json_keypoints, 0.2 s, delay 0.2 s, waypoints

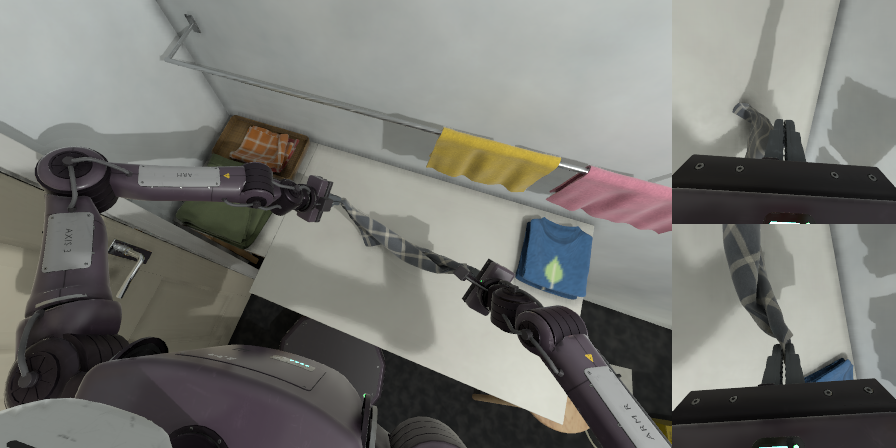R 396 -367 201, 47 9 -88, 85 -33 42, 3. L 524 15 211, 40 -41 -82, 84 -21 51, 2. Base. Camera 213 -127 988, 29 15 -94, 22 -97 -9
{"right": {"points": [340.3, -377.5, 307.1, 386.3, -363.2, 196.6, 406.1, -370.9, 206.3]}, "left": {"points": [475.9, 63.7, 309.4, 532.9, 12.8, 216.2, 514.5, 17.4, 205.1]}, "base": [0.0, 0.0, 0.000]}

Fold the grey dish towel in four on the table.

{"right": {"points": [355.5, -375.9, 289.6, 405.0, -362.0, 180.7, 422.6, -368.4, 189.9]}, "left": {"points": [496.2, 65.1, 294.6, 549.2, 15.4, 198.6, 532.1, 19.6, 189.0]}, "base": [-0.1, 0.0, 0.000]}
